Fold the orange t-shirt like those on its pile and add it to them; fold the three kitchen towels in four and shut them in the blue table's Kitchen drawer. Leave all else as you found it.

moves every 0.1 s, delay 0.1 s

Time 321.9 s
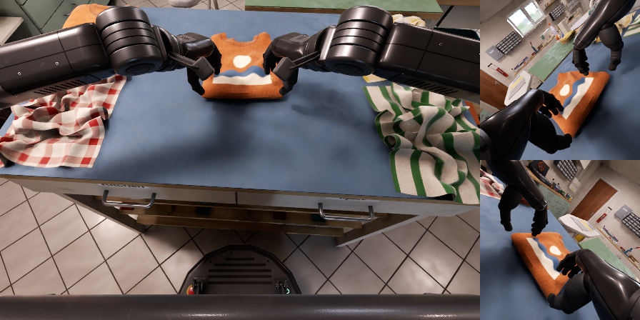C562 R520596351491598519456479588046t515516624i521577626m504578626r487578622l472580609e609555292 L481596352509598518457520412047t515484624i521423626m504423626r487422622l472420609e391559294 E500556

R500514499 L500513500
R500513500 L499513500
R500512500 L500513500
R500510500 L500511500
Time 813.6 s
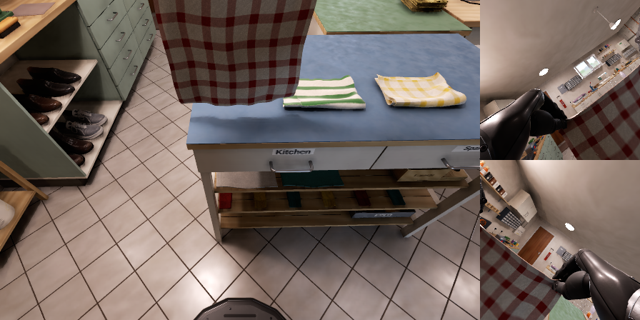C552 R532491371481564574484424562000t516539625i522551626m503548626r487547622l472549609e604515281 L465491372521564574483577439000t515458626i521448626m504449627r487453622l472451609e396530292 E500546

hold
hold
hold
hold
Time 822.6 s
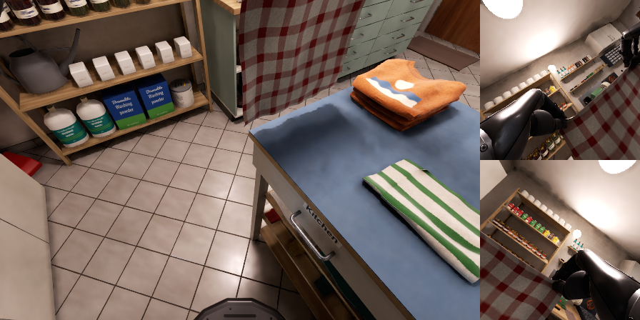C552 R564493390453564560460424551000t515539625i522551626m503548626r487547622l472549609e602527289 L507493356494564576505577436000t515457626i521448626m504449626r487453622l472451609e437511299 E500546

hold
hold
hold
hold
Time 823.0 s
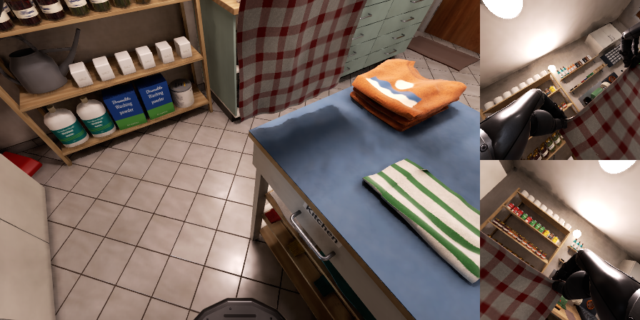C552 R564493390453564560460424551000t515539625i522551626m503548626r487547622l472549609e602527289 L507493356494564576504577436000t515457626i521448626m504449626r487453622l472451609e437511299 E500546

hold
hold
hold
hold
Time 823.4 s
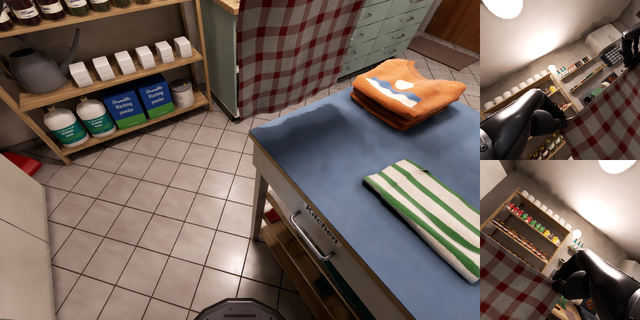C552 R564493390453564560460424551000t515539625i522551626m503548626r487547622l472549609e602527289 L507493356494564576504577436000t515457626i521448626m504449626r487453622l472451609e437511299 E500546

hold
hold
hold
R499500499 L499500498
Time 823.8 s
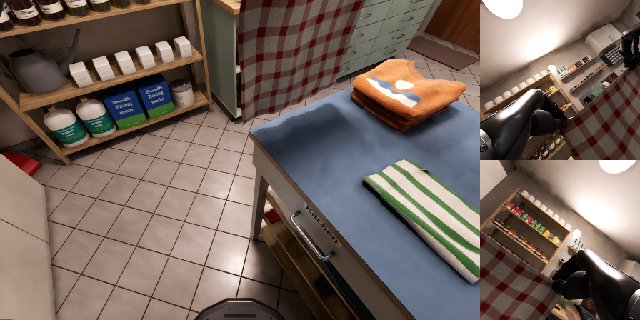C552 R564493390453564560460424551000t515539625i522551626m503548626r487547622l472549609e602527289 L507493356494564576504577436000t515457626i521448626m504449626r487453622l472451609e437511299 E500546

R500507497499499499500 L499508497498500500500
R501515495497499498500 L500516496496500500500
R502519493497500498500 L502520494
R502519492 L503519492498500499500
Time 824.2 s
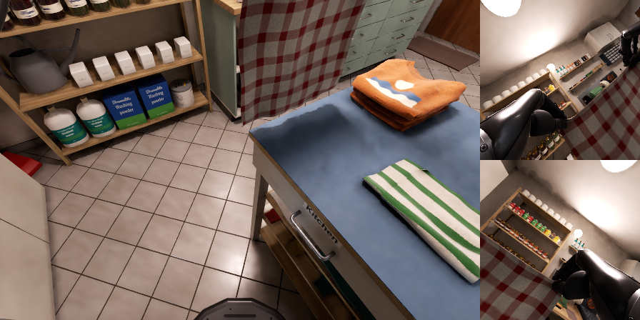C552 R565497389454567558459425552000t515539625i522551626m503548626r487547622l472549609e605530288 L507497355494567574504574433000t515457626i521448626m504449626r487453622l472451609e437514300 E500546

R504518490499500499500 L504518490
R505517489 L504517488498500500500
R506516487499500498500e516509487 L506516486498500500500e504502501
R506516485498500498500 L507516485497500500500e504496498
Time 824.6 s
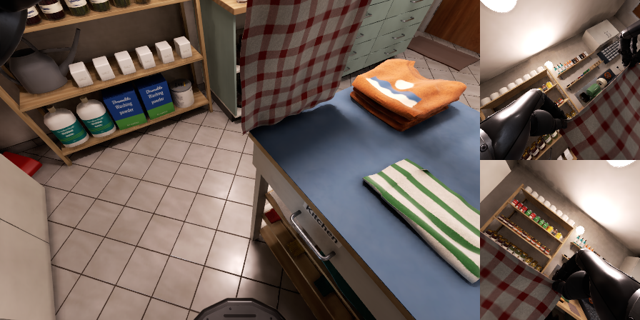C552 R567504386455568558458427553000t515539625i522551626m503548626r487547622l472549609e611535284 L509504351495568573505573432000t515457626i521448626m504449626r487453622l472451609e437516301 E500546

R508514482498500498500 L508515483e505490495
R509514480498500499500 L509514480498500500500e506486493
R510515480498500498500 L510515479497500500500e507485492
R510516480498499498500 L511516479497500500500e509487493
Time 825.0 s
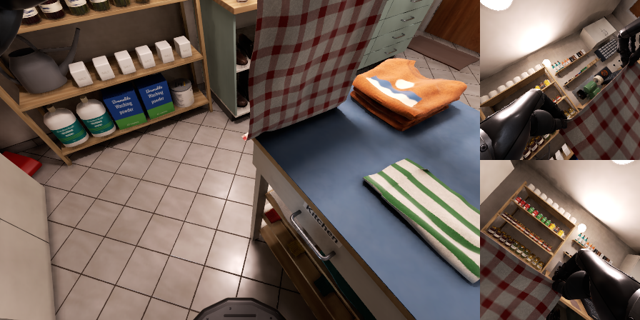C552 R570511379456570556457429555000t515539625i522551626m503548626r487547622l472549609e618538277 L513511345495570571505571430000t515457626i521448626m504449626r487453622l472451609e439511299 E500546

R511518480497499498500 L511517480496500500500e510488493
R511519479497500498500 L511518480496500499500e511487492
R511520479497500497500 L510519479496500499500e511485490
R510520479497500497500 L511521478496500500500e512483488
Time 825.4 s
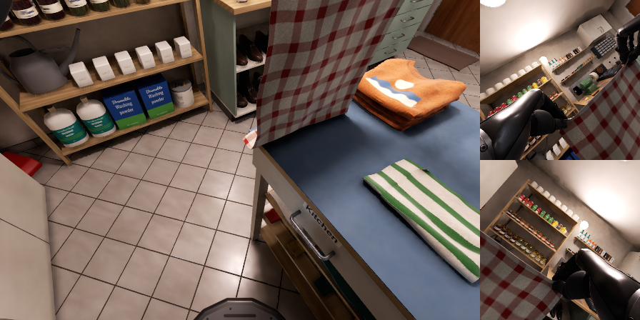C552 R575519372458573554455432558000t515539625i522551626m503548626r487547622l472549609e624542269 L518518338495574568505568427000t515457626i521448626m504449626r487453622l472451609e443506296 E500546

R510521479497499498500 L511522478496500500500e514481486
R511522478496500498500 L511522479496500500500e515481484
R511522478496500498500 L511522478496500500500e517481483
R511523478496500497500 L511523478495500500500e518483483
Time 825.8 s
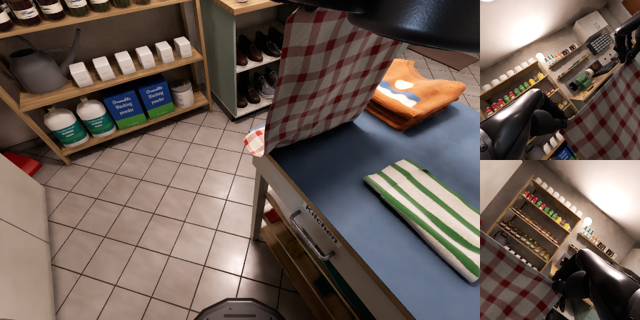C552 R580527364461577550453436561000t515539625i522551626m503548626r487547622l472549609e629546261 L522527330495577564505564424000t515457626i521448626m504449626r487453622l472451609e448499290 E500546

R511522478497499497500 L512522477495500499500e520490489
R512523477496499497500 L512523477495500499500e521494490
R512523477496500497500 L513524476495500499500e522495490
R512524477496500496500 L513524476495500500500e523498492
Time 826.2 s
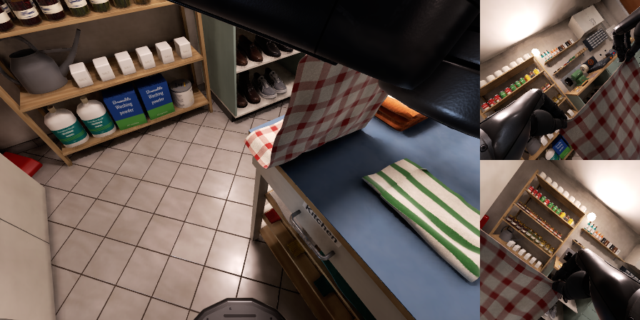C552 R585537355463581546450441563000t515539625i522551626m503548626r487547622l472549609e632548251 L527537321496581559506559420000t515457626i521448626m504449626r487453622l472451609e455495286 E500546

R512522477496500496500 L512522477494500500500e522503498
R511522479496500497500 L511522479494500500500
R510520481496500497500 L510521482495500500500e519513506
R509520483496500497500 L509521483496500500500e519515506
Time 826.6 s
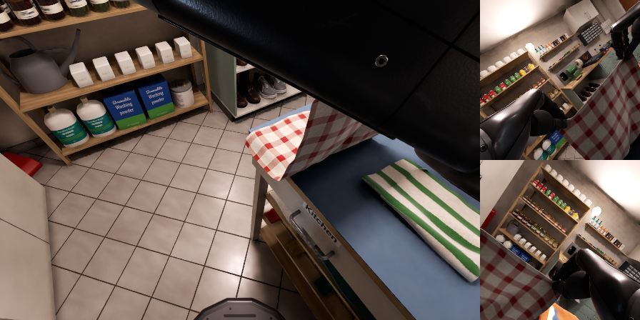C552 R590547347467584543448446566000t515539625i522551626m503548626r487547622l472549609e634550242 L532547313496585553506553416000t515457626i521448626m504449626r487453622l472451609e463498286 E500546

R508519484497499497500 L508519484496500499500
R507517485497499498500 L507517485497500499500
R506515488497500498500 L506515488497500500500
R503513492497500498500 L504514491497500500500e511512506
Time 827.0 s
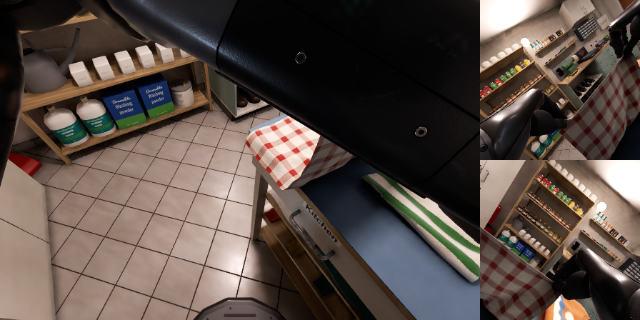C552 R593554341469587538446451568000t515539625i522551626m503548626r487547622l472549609e635551236 L536554306497587549507549413000t515457626i521448626m504449626r487453622l472451609e468502287 E500546

R499511499497500498500 L499511499496500500500e503509507
R496509505497500497500 L495509505496500500500e497503504
R492506512497500497500 L491506513496500500500e490495500
R489505517497500497500 L489505516496500499500e486497503
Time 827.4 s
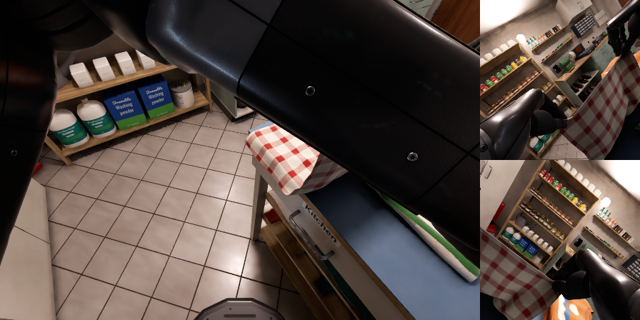C552 R593559341472589535445455570000t515539625i522551626m503548626r487547622l472549609e635551238 L536559306496589545507545411000t515457626i521448626m504449626r487453622l472451609e467504289 E500546

R486504521497500498500 L487504520496500499500
R485505522497500497500 L485505522496500499500e481511515
R485505523497500497500 L485506524496500500500
R485506523497500497500 L485507523496500500500
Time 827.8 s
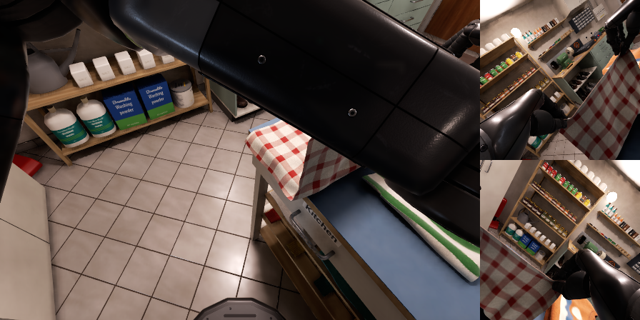C552 R589561348475592531443460572000t515539625i522551626m503548626r487547622l472549609e633551248 L531561314497592540507540409000t515457626i521448626m504449626r487453622l472451609e460506294 E500546

R486508521497501497500 L486509521495500500500
R487511520497501497500 L486511520495500499500
R487514519496500496500 L487515519495500499500e483518514
R487518520496500496500 L487517519495500500500e483525517
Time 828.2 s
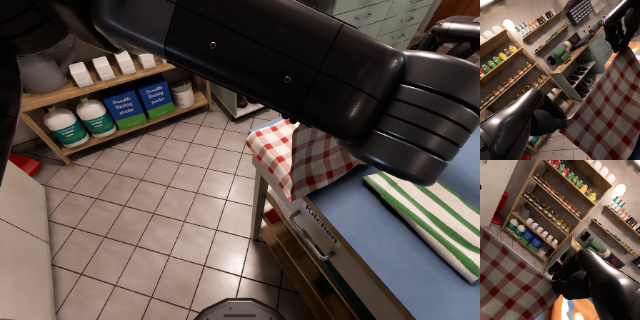C552 R584566357479594527442466574000t515539625i522551626m503548626r487547622l472549609e630551258 L526566323497594534507534406000t515457626i521447626m504449627r487453622l472451609e453511298 E500546

R486520520496500496500 L486521520494500500500
R486522521496500496500 L486522521494500499500
R486524520496500496500 L486525521495500499500
R486524519496500496500 L487524519495500499500
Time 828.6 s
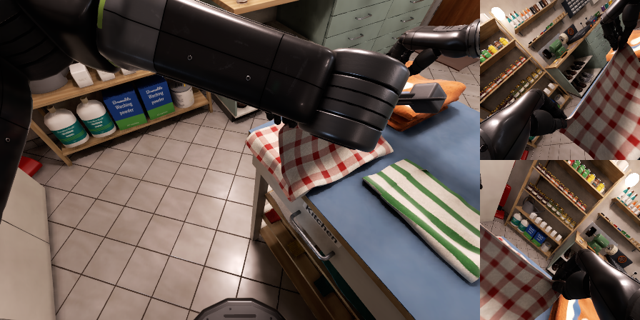C552 R579575365484596521440474576000t515539625i522551626m503548626r487547622l472549609e625552268 L522574331498596526507526404000t515457626i521447626m504449627r487453622l472451609e446520303 E500546

R491515512 L491516512
L495506504
R500499499
L499498498
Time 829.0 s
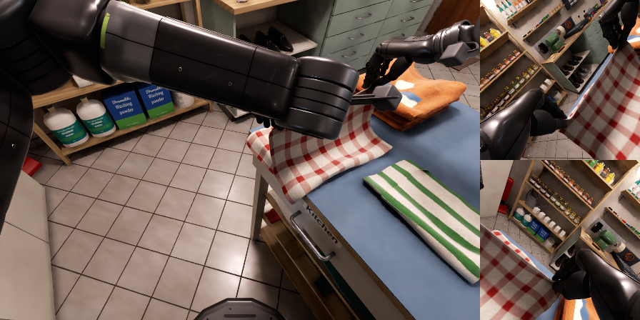C552 R576580369486597518440478576000t515539625i522551626m503548626r487547622l472549609e624553271 L519580335498597523507523403000t515457626i521447626m504449627r487453622l472451609e444523304 E500546

hold
hold
hold
R494507507498500498500 L494509508497500500500
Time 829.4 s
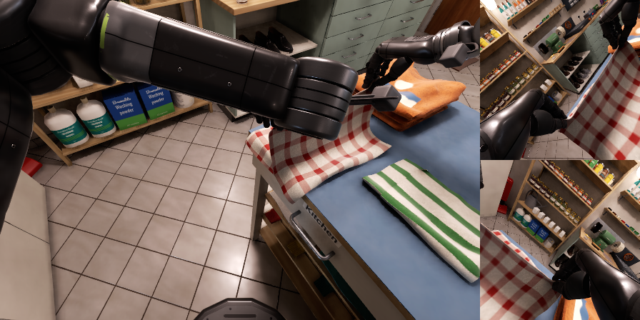C552 R576580369486597518440477576000t515539625i522551626m503548626r487547622l472549609e623553271 L519580335498597523507523403000t515457626i521447626m504449627r487453622l472451609e443523305 E500546

R490517513496500497500e488499518 L489518516494500500500
R487524518494500496500 L485524522493500500500
R488522518495500495500 L485523522493500499500
R489521515495500495500 L487522519494500499500
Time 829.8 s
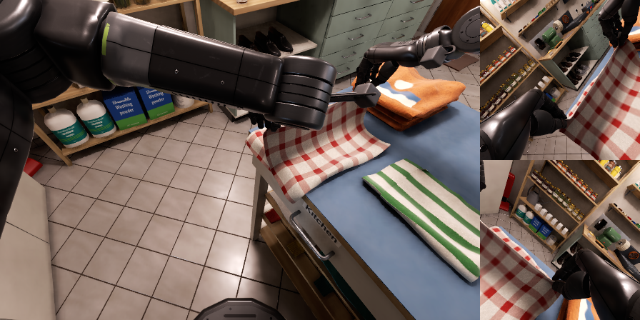C552 R573587374490599512439484577000t515539625i522551626m503548626r487547622l472549609e618553279 L516587341498599516507516402000t515457626i521447626m504449627r487453622l472451609e439529306 E500546

R491520512495500495500 L489521516494500499500e492512503
R492519510496501496500 L490519513494500499500
R492518510496500496500 L491518512494500499500
R493517510496500497500 L491517512495500500500
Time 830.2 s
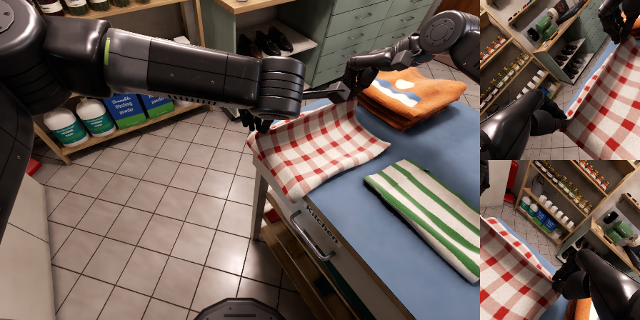C552 R570595379496600506438493578000t515539625i522551626m503548626r487547622l472549609e612554286 L512595347499600507508507401000t515457626i521447626m504449627r487453622l472451609e436533307 E500546

R493516509496500497500 L492517511495500500500
R494516508497501497500 L492516510495500500500
R494515507497500496500 L493516509495500499500
R495514505496500496500 L494514507495500499500
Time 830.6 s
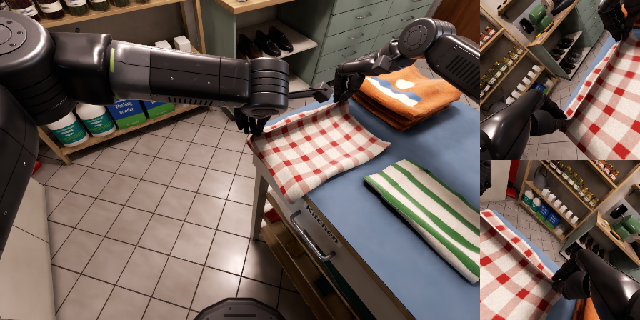C552 R568602382499600500438499579000t515539625i522551626m503548626r487547622l472549609e606556291 L509602351499600500508500400000t515457626i521447626m504449627r487453622l472451609e435538308 E500546

R496512504496500496500 L495513505495500499500
R498507502 L497508503
hold
hold
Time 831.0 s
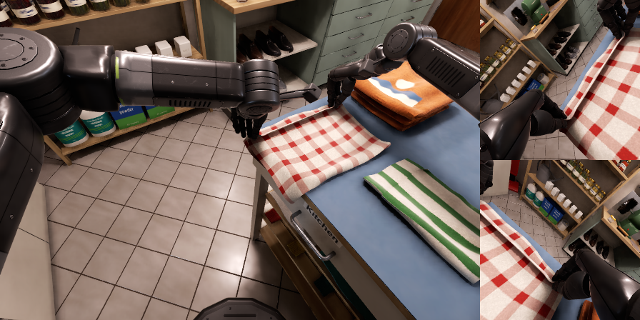C552 R567606384503600496438505579000t515540625i522551626m503549626r487547622l472549609e603557294 L508607353501600495508495400000t515457626i521447626m504449627r487453622l472451609e435541309 E500546

hold
hold
hold
hold
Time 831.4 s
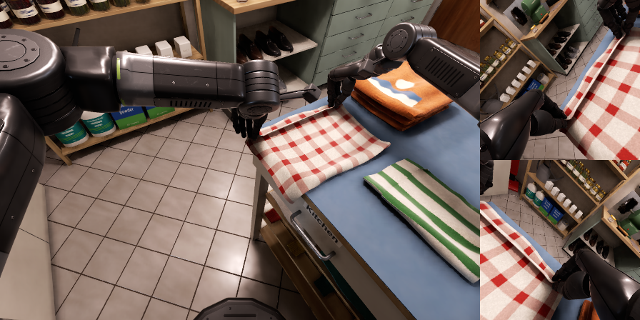C552 R567606384503600496438505579000t515540625i522551626m503549626r487547622l472549609e602557294 L508607353500600495508495400000t515457626i521447626m504449627r487453622l472451609e434541309 E500546

hold
hold
hold
hold
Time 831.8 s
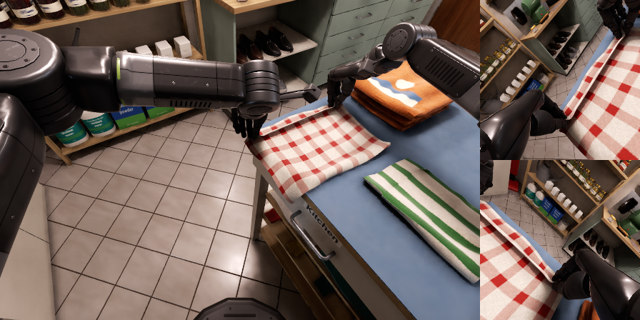C552 R567606384503600496438505579000t515540625i522551626m503549626r487547622l472549609e603557294 L508607353500600495508495400000t515457626i521447626m504449627r487453622l472451609e434541309 E500546

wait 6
R497501502t501513495i498490496m501497497r500501500l500501500 L498499503t501485495i499510497m500505497r500499500l500499500
R495501505t500509497i499494498m501499498r500502500l500503500 L498499507t500490497i500508498m500504498r500498500l500498500
R492501507t500499499i499506501m501507499r500507500l500506500 L498498510t500502498i500499499m500497498r500493500l500493500
R493499507t500491499i499511499m501513499r500515500l499515501 L498498509t500511499i499496498m501490499r500488500l500485501
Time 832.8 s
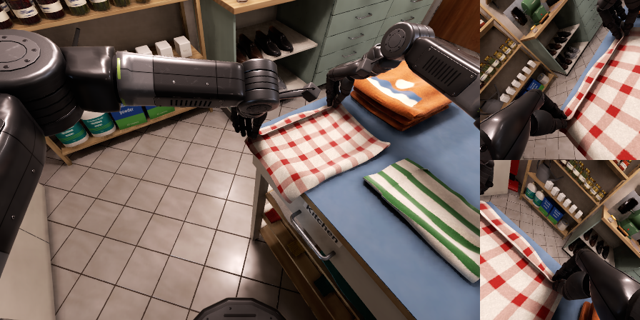C552 R566607386503600496438505579000t515539625i522552626m503551626r487549622l472551609e600557296 L508607355500600495508495400000t515457626i522447626m503449627r487452622l472450609e435542309 E500546

R494498504t500483499i499519499m501522500r500518500l500517500 L499497506t500515498i499485499m501483499r500484501l500483500
R496497502t500496500i500505498m500503500r500502500l501503500 L499498502t500508499i500493500m501497500r500498500l500497500
R496497502t500499500i500501499m500499500r500501500l501501499 L499498503m500499500r500498500l500500499
R494497505t500498501i500502500m500500499r500504500l501505499 L498498507t500503500i500498500m500499500r500496499l500497500e503498500
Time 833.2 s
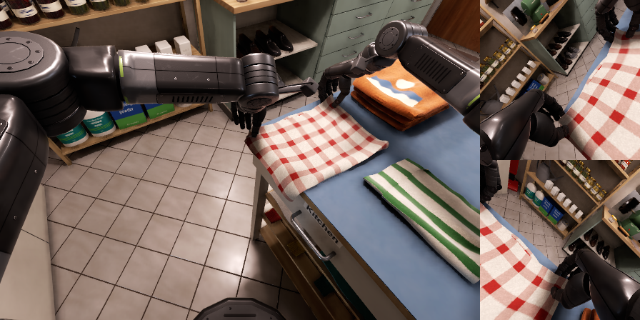C552 R564607388504600496438505579020t515529624i521564625m504565626r487561622l472563610e598557297 L508606357500600495508495400017t515469624i521437626m504438625r487440622l472437610e435542309 E500546

R492497507t500490500i500510500m500511500r500512500l500512500 L498497510t500508501i500492500m500490500r500489499l500489500
R492496507t500485500i500515500m500514500r500516500l500513500e486496509 L498496510t500514501i500486500m500487500r500485500l499485500
R494496505t500487500i500513500m500513500r500511500l500512500e489495506 L498497506t500515500i500485500m500486500l500487500
R496495502500500500500t500500499i500499500m500499500r500500499l500501500 L499496503t500500499i500501500m499500500r500499500l501501500
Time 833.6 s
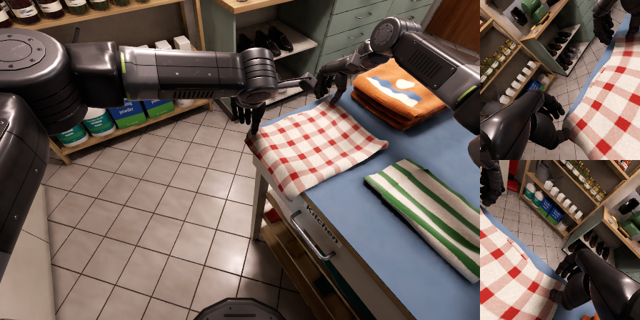C552 R562606390503600496438505578040t515519625i521575625m504574625r487574622l472575610e594556299 L507606361500600495508495400036t515478625i521427626m504428625r487428622l471425609e436541308 E500546

R497488502t500499500i500501500m500501500r500502500l500503500 L500489502t500501500i500501500m500499500r500498500l501500500
R497478502t500499500i500501500m500501500r500503500l500502500 L499478503t500501500i500499500m500498500r500497500l501498500
R499466500t500492500i500509500m500509500r500509500l501506500 L499466501t500509500i500490500m500490500r500490500l501492500
R500461496t500493500l500505500 L498462497t500509500m500491500r500491500l500491500
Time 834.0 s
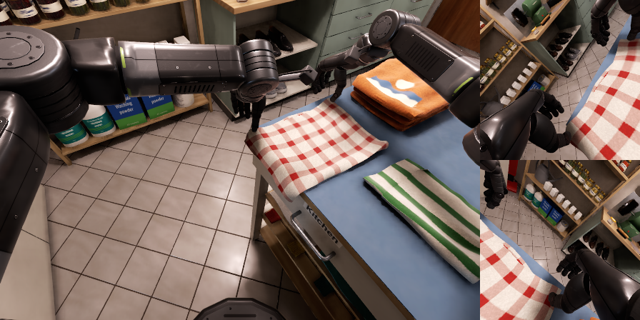C552 R561601392503600496438505579046t515517624i521578625m504577625r487578622l472580610e592553300 L507601363500600495508495400043t515482624i521424626m504424625r487424622l473422610e436538308 E500546

R500470496l500505500 L499471496
R500486497i500501500 L499487497t500503500
hold
hold
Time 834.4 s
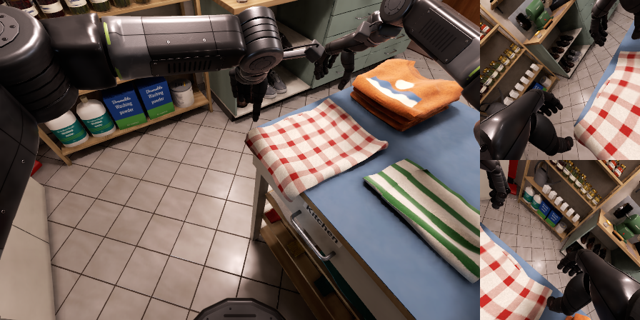C552 R562592391503600496438505579058t515511624i521583625m504583625r487583622l472586610e592549301 L507592362500600495508495400058t515490624i521417626m504417625r487416622l472414610e436535308 E500546

L499499499
hold
hold
R498498498 L499498498
